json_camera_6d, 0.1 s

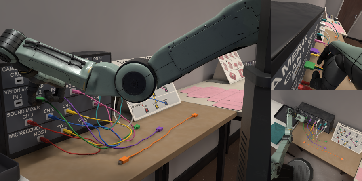R -301 46 943, -22 85 48, 71 -19 67, 11, tips 21 35 130, 23 79 130, 8 52 87, -14 48 78. Base. Camera 1205, 0 -98 -22
{"arm": {"position": [-0.301, 0.046, 0.943], "rotation": [-0.663, -0.495, 0.561, 0.714, -0.193, 0.673], "gripper": 0.011, "thumb": [0.021, 0.035, 0.130], "index": [0.023, 0.079, 0.130], "middle": [0.008, 0.052, 0.087], "ring": [-0.014, 0.048, 0.078]}, "base": [0.000, 0.000, 0.000]}

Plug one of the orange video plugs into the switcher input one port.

{"arm": {"position": [-0.299, 0.042, 0.939], "rotation": [-0.664, -0.493, 0.562, 0.714, -0.193, 0.673], "gripper": 0.015, "thumb": [0.022, 0.032, 0.129], "index": [0.023, 0.080, 0.131], "middle": [0.008, 0.053, 0.089], "ring": [-0.014, 0.048, 0.079]}, "base": [0.000, 0.000, 0.000]}
